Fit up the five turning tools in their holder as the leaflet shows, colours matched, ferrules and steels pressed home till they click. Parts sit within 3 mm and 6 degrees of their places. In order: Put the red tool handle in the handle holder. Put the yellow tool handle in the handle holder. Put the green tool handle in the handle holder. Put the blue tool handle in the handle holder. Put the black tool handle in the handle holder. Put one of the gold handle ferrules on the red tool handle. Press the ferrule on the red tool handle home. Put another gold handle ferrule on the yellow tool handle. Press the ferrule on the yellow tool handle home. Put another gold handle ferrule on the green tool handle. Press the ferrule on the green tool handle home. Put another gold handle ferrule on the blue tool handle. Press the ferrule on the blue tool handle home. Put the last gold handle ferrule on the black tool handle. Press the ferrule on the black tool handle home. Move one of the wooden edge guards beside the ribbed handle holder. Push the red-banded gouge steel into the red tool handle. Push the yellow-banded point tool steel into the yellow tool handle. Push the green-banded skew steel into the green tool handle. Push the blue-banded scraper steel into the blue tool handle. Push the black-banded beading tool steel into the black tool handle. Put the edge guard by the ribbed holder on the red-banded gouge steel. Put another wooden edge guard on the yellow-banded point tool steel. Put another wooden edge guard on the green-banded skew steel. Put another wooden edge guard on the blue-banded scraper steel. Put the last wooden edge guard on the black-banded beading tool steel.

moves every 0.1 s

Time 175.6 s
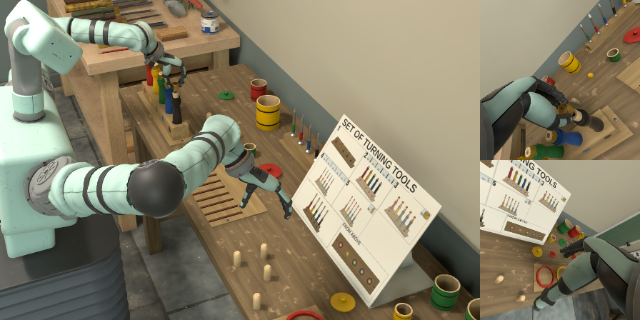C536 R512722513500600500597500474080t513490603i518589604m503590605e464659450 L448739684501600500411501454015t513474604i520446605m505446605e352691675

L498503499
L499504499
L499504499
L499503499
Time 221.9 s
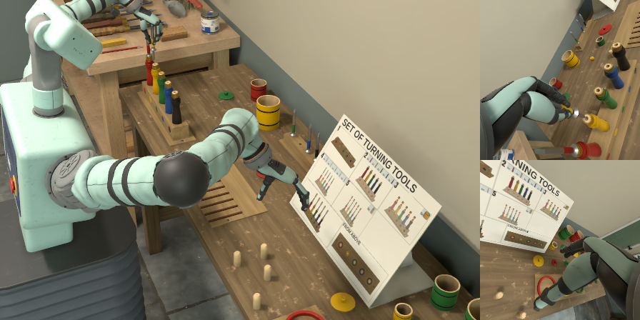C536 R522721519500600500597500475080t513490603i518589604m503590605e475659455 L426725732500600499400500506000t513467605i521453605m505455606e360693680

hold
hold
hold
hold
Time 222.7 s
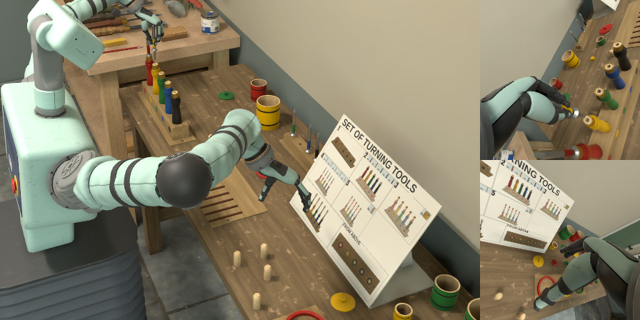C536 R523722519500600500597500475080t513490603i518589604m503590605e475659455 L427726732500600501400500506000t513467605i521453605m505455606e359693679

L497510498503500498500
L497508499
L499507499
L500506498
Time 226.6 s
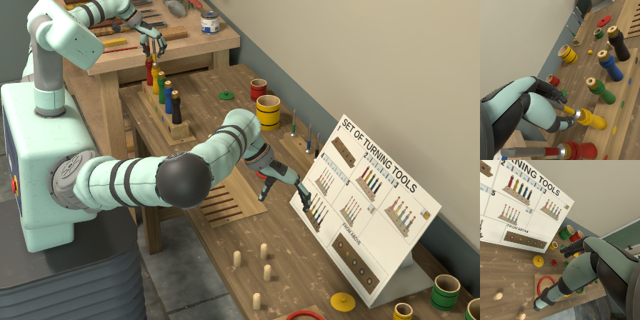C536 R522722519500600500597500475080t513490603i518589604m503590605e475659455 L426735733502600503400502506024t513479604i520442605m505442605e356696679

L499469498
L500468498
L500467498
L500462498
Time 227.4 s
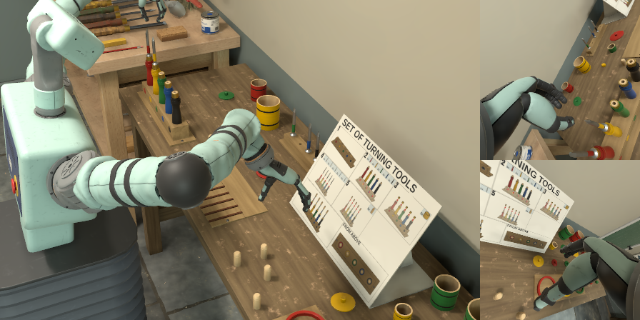C536 R522722519500600500597500475080t513490603i518589604m503590605e475659455 L429702731502600503400502500024t513479604i520443605m505442605e364686679

L533471488500486500500
L540489485500485500500
L543507485500485499500
L542520486499485499500
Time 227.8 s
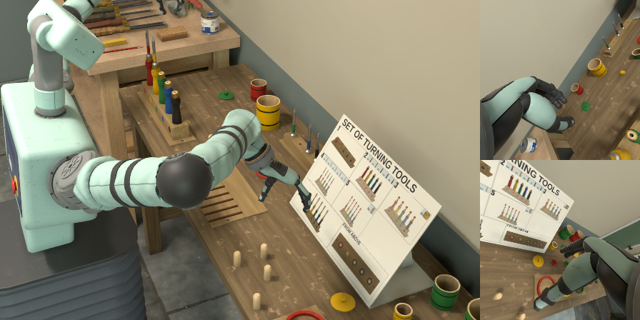C536 R523722518500600500597500475080t513490603i518589604m503590605e475659455 L446697726501600502403501477024t513479604i520443605m505442605e373686680

L539527486499486499500
L536530487500487499500
L535533487500488499500
L534535487500488500500
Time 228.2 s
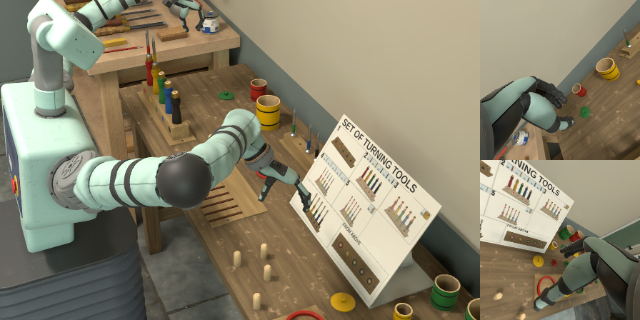C536 R522722518500600500597500475080t513490603i518589604m503590605e475659455 L463710721501600501409501458024t513479604i520443605m505442605e379692681

L532536488500488500500
L530536489500488499500
L528534489500488499500
L519525492500490500500
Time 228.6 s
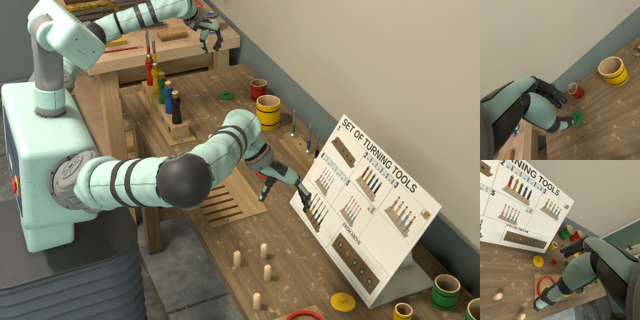C536 R523722518500600500597500475080t513490603i518589604m503590605e475659455 L477726716500600501419501442024t513479604i520443605m505442605e389699680

L511515495500492500500
L504507497
hold
hold
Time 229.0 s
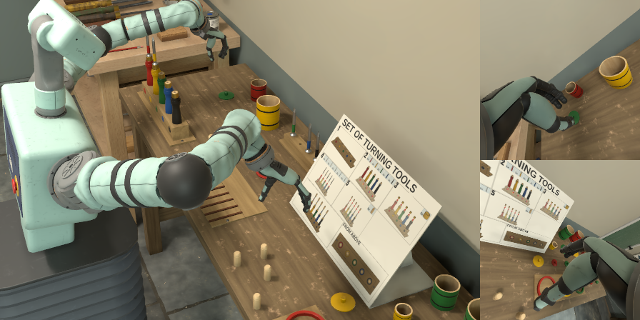C536 R523722518500600500597500475080t513490603i518589604m503590605e475659455 L480730715500600501423501436024t513479604i520443605m505442605e392701680

hold
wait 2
L499499499
L498499499
hold
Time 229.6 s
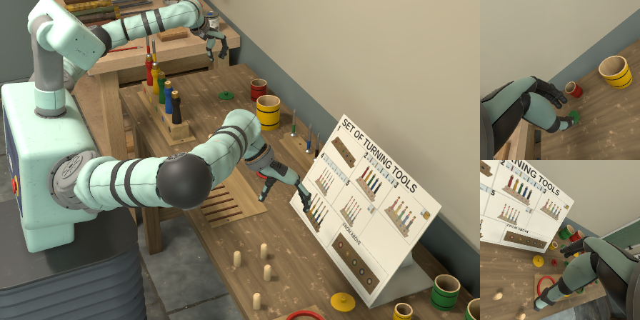C536 R523722518500600500597500475080t513490603i518589604m503590605e475659455 L480731715500600501423501436024t513479604i520443605m505442605e391701680

hold
hold
B501497500
B505488500
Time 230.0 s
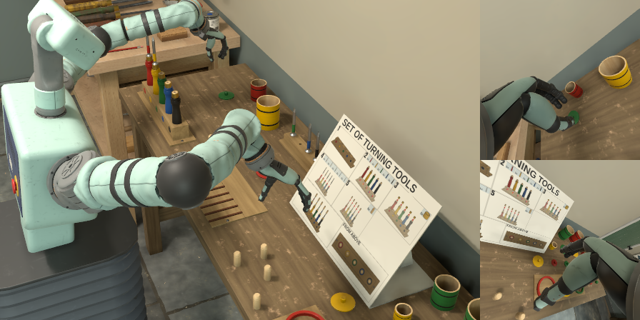C536 R523721518500600500597500475080t513490603i518589604m503590605e475659455 L480731715501600501423501436024t513479604i520443605m505442605e392701679

B510476500
B514464500
B518455500
B521448500
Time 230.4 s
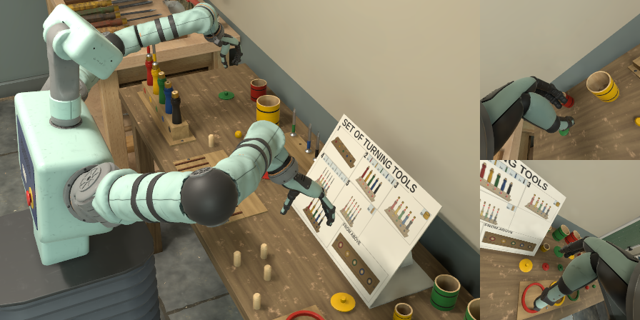C536 R537722505500600500597500475080t513490603i518589604m503590605e486660444 L494731701500600501423501436024t513479604i520443605m505442605e404701668

B522445499
B522445499
B521449500
B518456500
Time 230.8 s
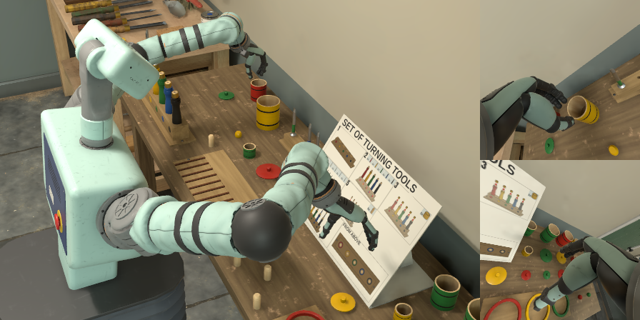C536 R555722487500600500597500474080t513490603i518589604m503590605e505659426 L513731683500600501423501436024t513479604i520443605m505442605e422701651

B514466500
B509478500
B504490500
hold
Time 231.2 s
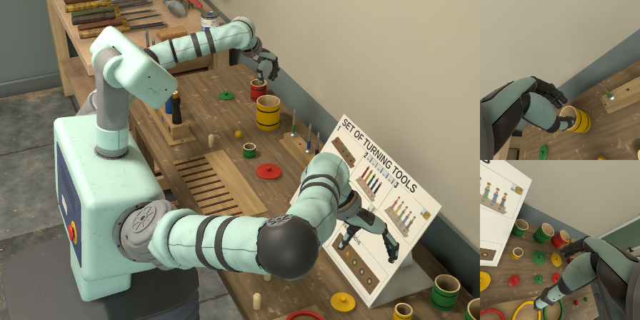C536 R561722480500600500597500474080t513490603i518589604m503590605e513659418 L519730677500600501423501436024t513479604i520443605m505442605e429701643

hold
hold
hold
hold
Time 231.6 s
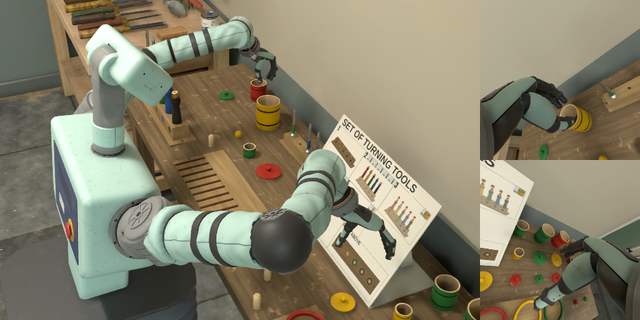C536 R561722481500600500597500474080t513490603i518589604m503590605e513659418 L518731678500600501423501436024t513479604i520443605m505442605e430701643

hold
hold
hold
hold
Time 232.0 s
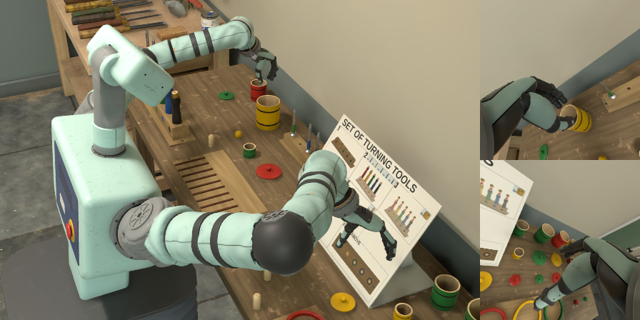C536 R561722481500600500597500474080t513490603i518589604m503590605e513659418 L518731678500600501423501436024t513479604i520443605m505442605e430701643

L506502497500496500500
L515507494500492500500
L526513490500489500500
L534518488500487500500
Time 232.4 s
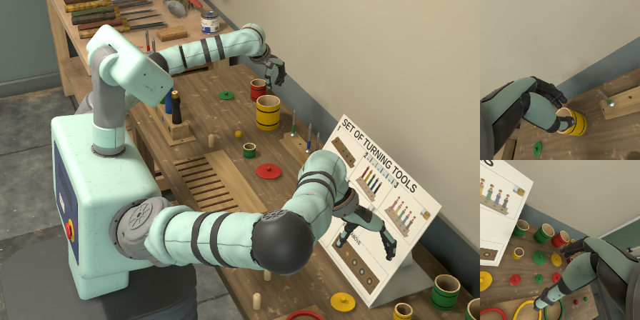C536 R561722481500600500597500474080t513490603i518589604m503590605e513659418 L527736675500600500432500427024t513479604i520443605m505442605e437703641

L536520487500486500500
L534521487500487499500
L524518490501490499500
L514513494501492500500
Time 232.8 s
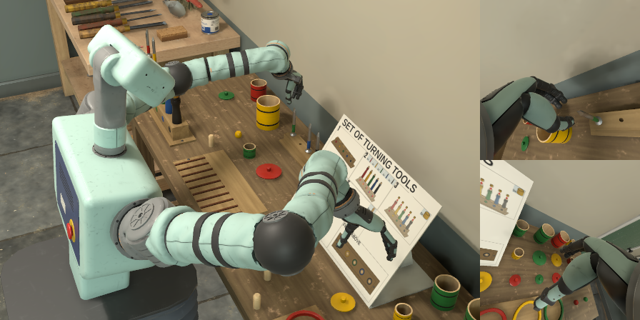C536 R561722481500600500597500474080t513490603i518589604m503590605e513659418 L540745671500600500446500416024t513479604i520443605m505442605e453706633

L506507497
hold
hold
hold
L499508499
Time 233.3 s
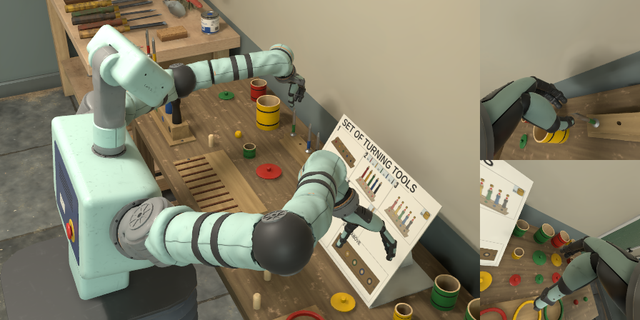C536 R561722481500600500597500474080t513490603i518589604m503590605e513659418 L541746671500600500448500415024t513479604i520443605m505442605e456707631

L499518498500500499500
L499527498
L499532499
L498532500
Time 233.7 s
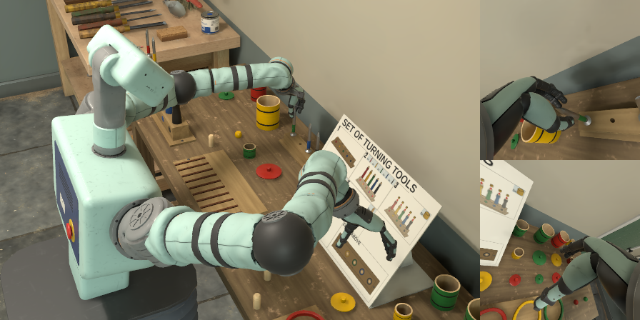C536 R561722481500600500597500474080t513490603i518589604m503590605e513659418 L541756670500600500448500415024t513479604i520443605m505442605e456713630

L499527499
L498521499
L498514499
L499506499
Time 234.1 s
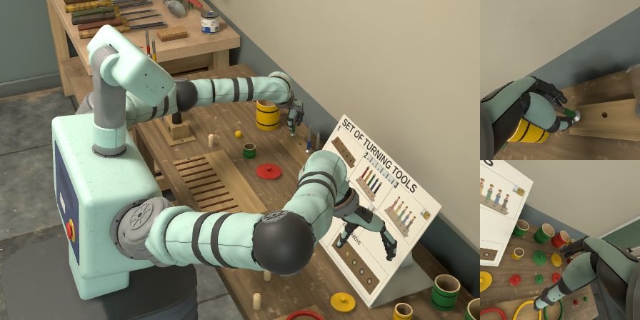C536 R561722481500600500597500474080t513490603i518589604m503590605e513659418 L541769670500600500448500415024t513479604i520443605m505442605e457717628

L499501499
hold
Lt500497500i500502500m500502500
Lt500495500i500504500m500505500
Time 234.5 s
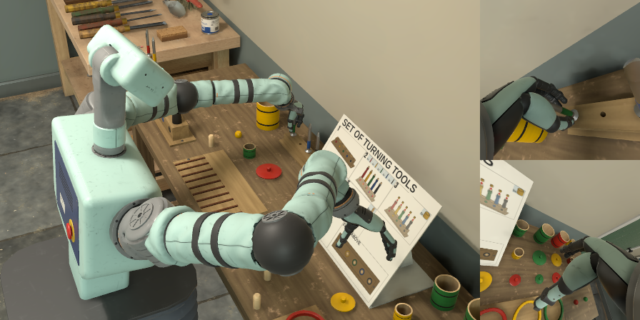C536 R561722481500600500597500474080t513490603i518589604m503590605e513659418 L541769670500600500448500415023t513479604i520443605m505442605e457717628

hold
Lt500496500i500504500m500505500
Lt500496500i500504500m500505500
Lt500496500i500504500m500505500
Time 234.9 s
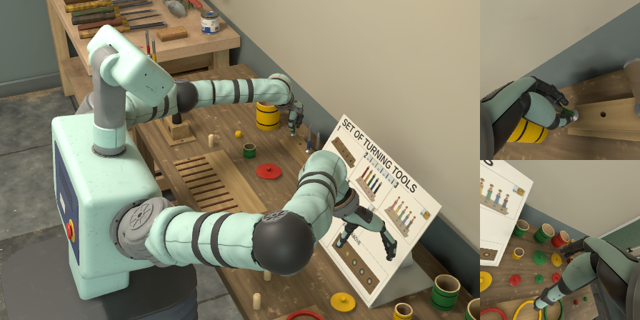C536 R561722481500600500597500474080t513490603i518589604m503590605e513659418 L541769670500600500448500415012t513473604i520448605m505449605e457717628

Lt500496500i500504500m500505500
Lt500496500i500504500m500505500
Lt500496500i500504500m500505500
Lt500501500i500504500m500505500
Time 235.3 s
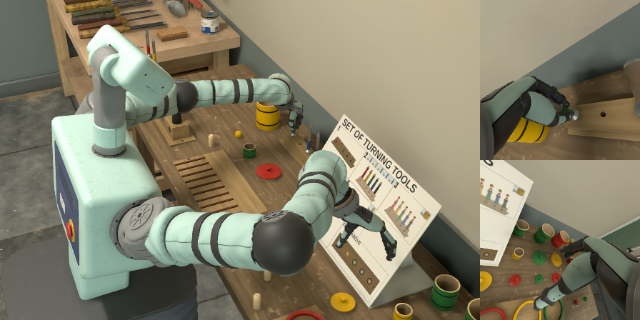C536 R561722481500600500597500474080t513490603i518589604m503590605e513659418 L541769670500600500448500415004t513470605i520453605m505454606e457717628

Lt500501500i500505500m500500499
Li500505500m500499499
Lt500494499i499501500m500502499
Lt501489497i499501499m500505499
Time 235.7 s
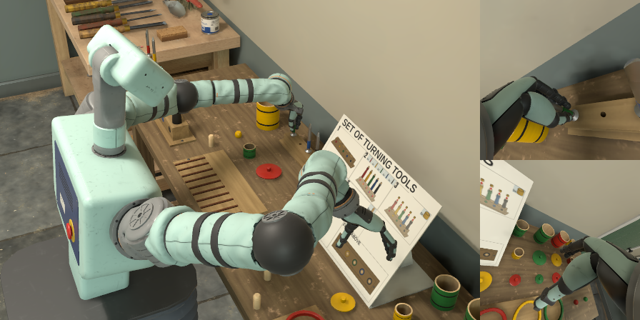C536 R561722481500600500597500474080t513490603i518589604m503590605e513659418 L541769670500600500448500415003t513471605i520455606m505454605e457717628

Lt501490497
Lt501491497i499503498m500505498
Lt500491497m499506497
Li499504498
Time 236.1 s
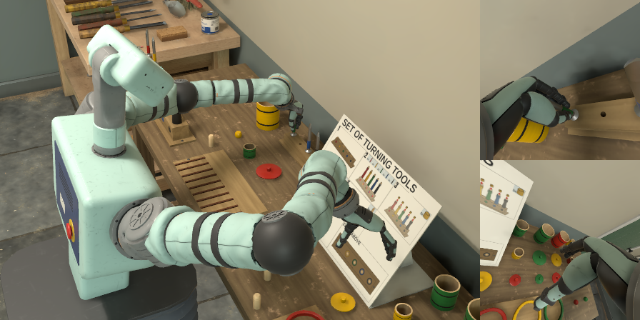C536 R561722481500600500597500474080t513490603i518589604m503590605e513659418 L541769670500600500448500415002t513469604i520454605m505455606e457717628

hold
L498496499
L498487499
L498477500
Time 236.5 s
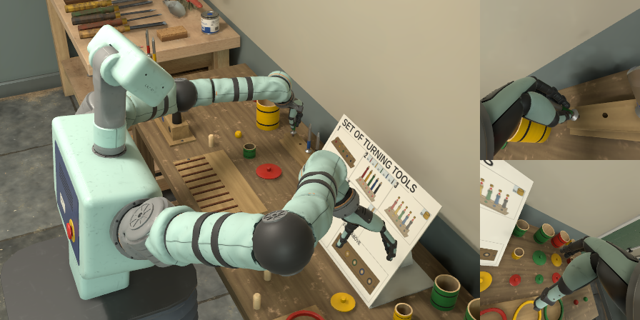C536 R561722481500600500597500474080t513490603i518589604m503590605e513659418 L541766670500600500448500415001t513469604i520455605m505456605e457717628

L494471501500499500500
L488469504e490486510
L474472510500499500500t500490496
L461476515500499500500t500488496i499505498m500506497
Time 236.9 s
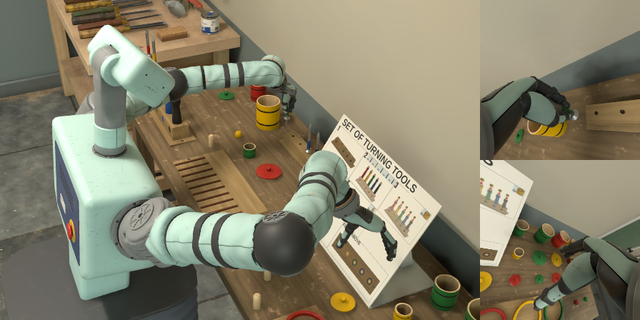C536 R561722481500600500597500474080t513490603i518589604m503590605e513659418 L533754674501600501449501414001t513469604i520455605m505456605e450712634

L454479518
L453480519499499500500
L453481519
L453482519500499501500t501488496
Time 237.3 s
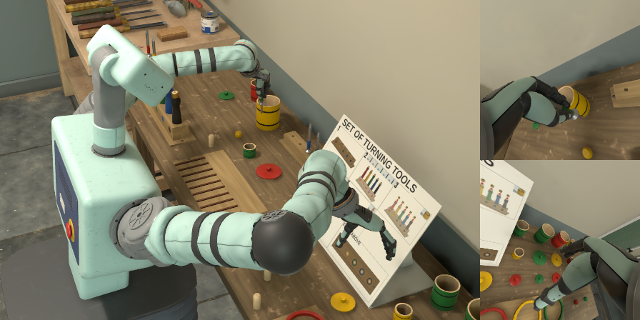C536 R561722481500600500597500474080t513490603i518589604m503590605e513659418 L513747682501600501450501413001t513469604i520455605m505456605e431707642

L454482518
L453482518499499501500
L453483519499498500500
L453483519
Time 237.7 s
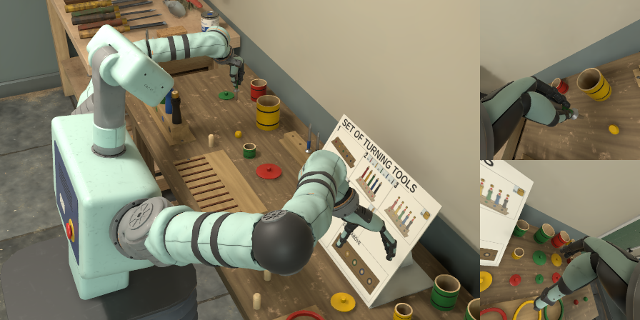C536 R561722481500600500597500474080t513490603i518589604m503590605e513659418 L493740691501600500452501412000t514468604i520454605m505456605e413699644

L452483519
L453484519500499501500
L453484519
L453484518500499500500
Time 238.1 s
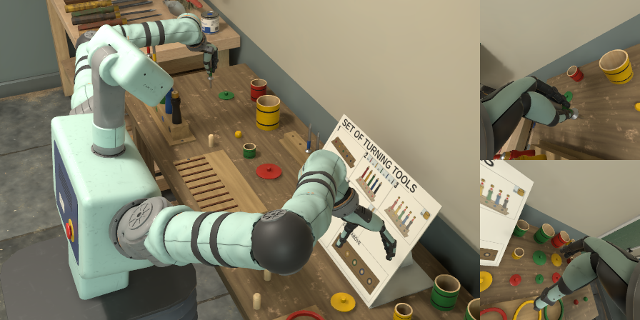C536 R561722481500600500597500474080t513490603i518589604m503590605e513659418 L475734699500600501453501412000t514468604i520454605m505456605e398688642

L453484518500498500500
L453484518
L453485518
L453485518500499501500
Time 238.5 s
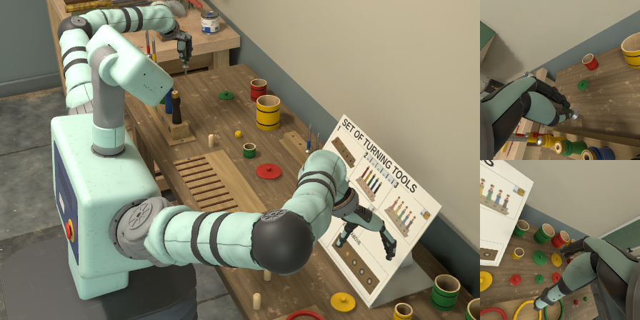C536 R561722481500600500597500474080t513490603i518589604m503590605e513659418 L452728709500600501454501411000t514468604i521454605m505456605e390675636

L454487518500498501500
L456489517
L465493513500499500500
L476496508500499500500
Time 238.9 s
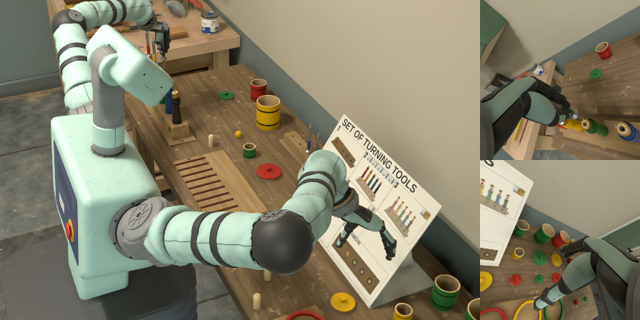C536 R561722481500600500597500474080t513490603i518589604m503590605e513659418 L435725716501600500456501410000t514468604i521454605m505456605e387669633

L487497504
hold
hold
Lt499489496
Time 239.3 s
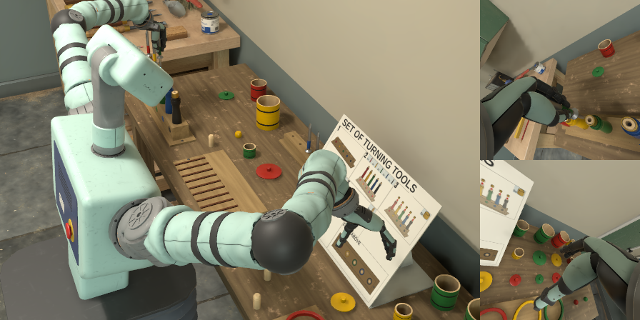C536 R561722481500600500597500474080t513490603i518589604m503590605e513659418 L433724717500600500456500410000t514468604i521454605m505456605e387669633

L499498498
hold
L499501497
L500508495501500499500
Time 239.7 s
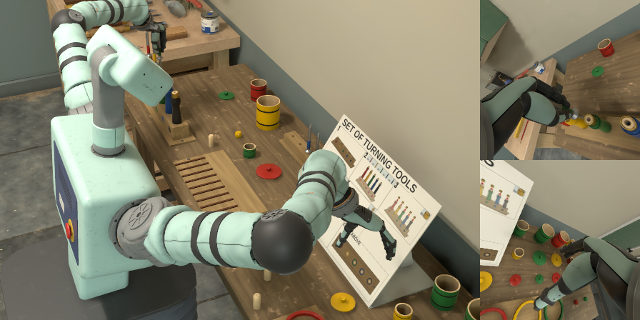C536 R561722481500600500597500474080t513490603i518589604m503590605e513659418 L433726716500600501456501410000t514468604i521454605m505456605e387668633

L500510494502500498500
L500509496
L499507497
L499506498
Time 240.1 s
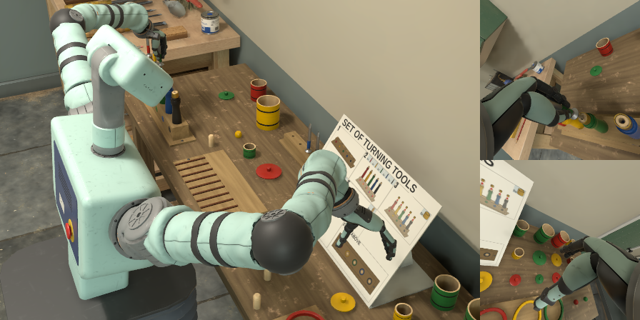C536 R561722481500600500597500474080t513490603i518589604m503590605e513659418 L433731715502600502456503410000t514468604i521454605m505456605e387668632

L499504499
L499501499
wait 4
L500497498
hold
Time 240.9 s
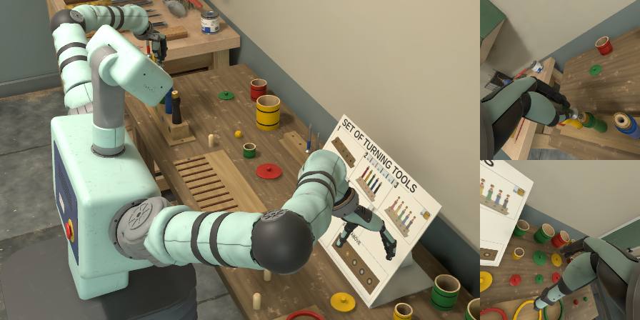C536 R561722481500600500597500474080t513490603i518589604m503590605e513659418 L434732715502600502456503410000t514468604i521454605m505456605e387668632

L500497498
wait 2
L499503498
L499509499
L499512499
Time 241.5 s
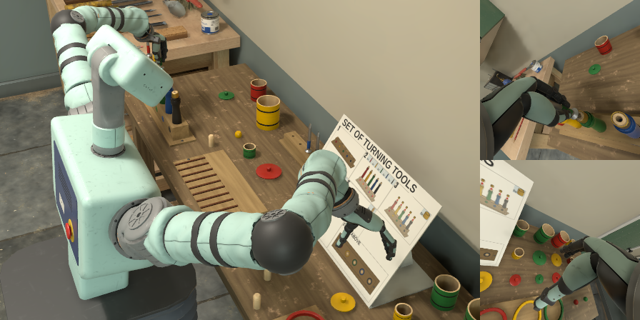C536 R561722481500600500597500474080t513490603i518589604m503590605e513659418 L434733715502600502456503410000t514468604i521454605m505456605e387669633

L499511499
L499508499
L499504499
L499504498i498506498m500504498
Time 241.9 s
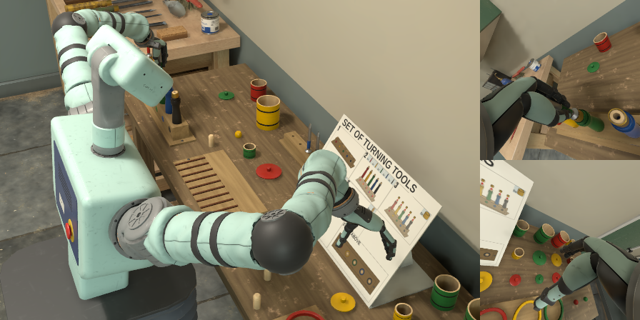C536 R561722481500600500597500474080t513490603i518589604m503590605e513659418 L433738716502600502456503410000t514468604i521454605m505457605e387671634

L499506498
L499508499
L499510500
L499511501
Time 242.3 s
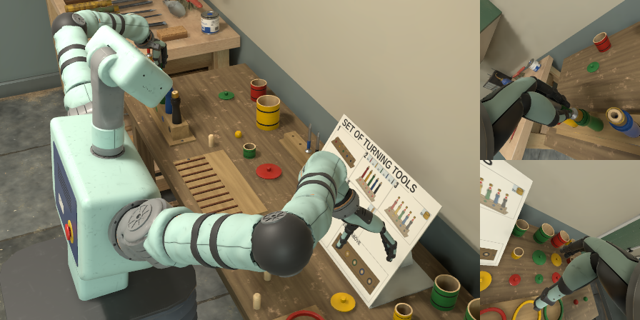C536 R561722481500600500597500474080t513490603i518589604m503590605e513659419 L434739715502600503456504410000t514468604i520454605m505457604e387671634

L499512500
L499512500
hold
L499512501499500500500
hold
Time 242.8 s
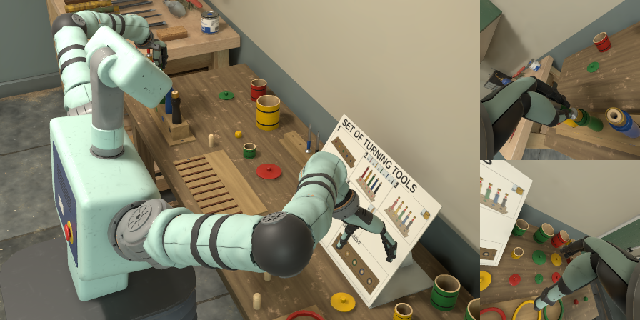C536 R561722480500600500597500474080t513490603i518589604m503590605e513659419 L434739715502600503457504410000t514468604i520454605m505458604e387672634

L499511501
L499505501
L499501501498501501500t500492497i499504499
L499500501t500497499i500501499m500501499
Lt500501500i500500499m500500499
